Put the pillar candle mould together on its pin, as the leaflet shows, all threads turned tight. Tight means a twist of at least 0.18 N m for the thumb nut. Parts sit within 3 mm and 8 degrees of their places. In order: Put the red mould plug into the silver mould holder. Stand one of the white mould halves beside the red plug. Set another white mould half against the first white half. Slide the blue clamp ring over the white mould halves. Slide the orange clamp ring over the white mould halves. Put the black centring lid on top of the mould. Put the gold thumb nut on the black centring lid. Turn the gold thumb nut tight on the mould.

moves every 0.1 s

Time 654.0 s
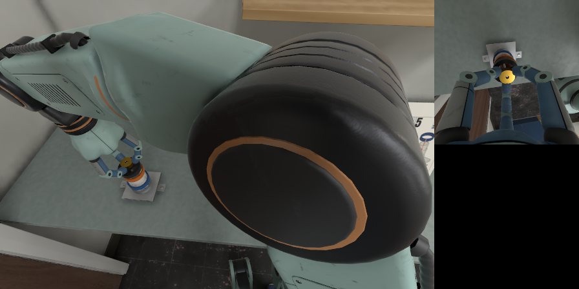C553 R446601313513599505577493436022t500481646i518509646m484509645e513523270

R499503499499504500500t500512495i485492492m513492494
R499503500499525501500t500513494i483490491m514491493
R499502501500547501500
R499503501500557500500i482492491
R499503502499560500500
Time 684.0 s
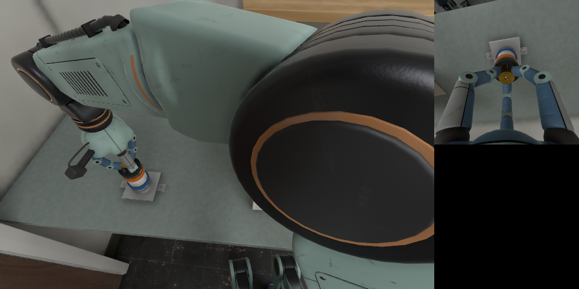C553 R447602313500600500436500577021t500481646i517508646m485511646e519520269

R500500500500557501500i485495493m511490493
R499500500500557501500i485497494m510489494
R499500500500557501500i484497493m510487493
R500500500500557501500t500512494i482497492m511485492
R501500500499554500500t500513494i481497491m513482490
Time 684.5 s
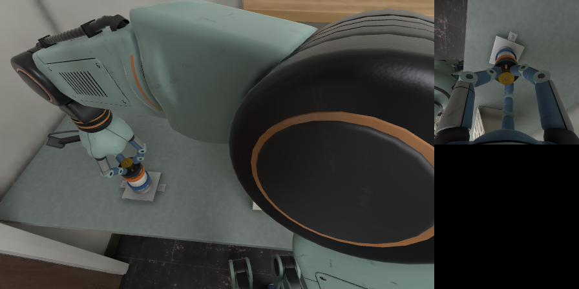C553 R447602313500600501535499594021t500481646i517505646m487515646e519520269

R501500499499541500500t500514493i480500491m511478489
R500500499500527500500i480499491m508477490
R500500499501521500500m508476490
R500500499500497500500
hold
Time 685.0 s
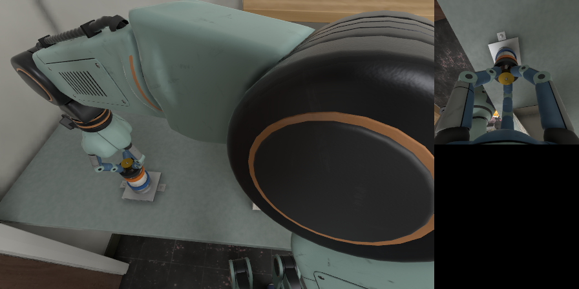C553 R447602313500600500570500571021t500481646i516508646m484511646e519520270

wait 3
R500499499t500512495i486496494m513488493
Rt500504498i494499498m505494498
R501498499t500499500i501500500m499500500
R501496500t500497500i502502500m497501500
R500490500t500495500i503503500m496502500
